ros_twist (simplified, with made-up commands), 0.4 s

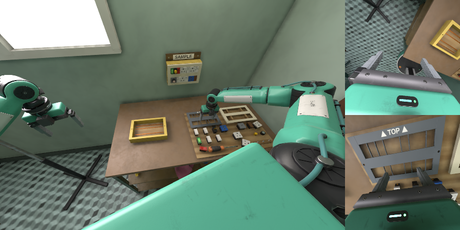R 516 -482 62, 0 0 -100, -26 -97 0, 80. L 579 277 295, 0 0 -100, 0 -100 0, 110. Base. Head -24 49. Camera 127 -33 714, 60 -27 -75, -41 -91 0

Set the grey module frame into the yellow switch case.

right_twist: {linear: {x: -0.001, y: 0.003, z: -0.016}, angular: {x: 0.00, y: 0.00, z: 0.00}}
right_gripper: {position: 0.080}
left_twist: {linear: {x: 0.000, y: 0.000, z: 0.000}, angular: {x: 0.00, y: 0.00, z: 0.00}}
left_gripper: {position: 0.110}
cmd_vel: {linear: {x: 0.000, y: 0.000}, angular: {z: 0.000}}
head: {pan: 0.00, tilt: 0.00}
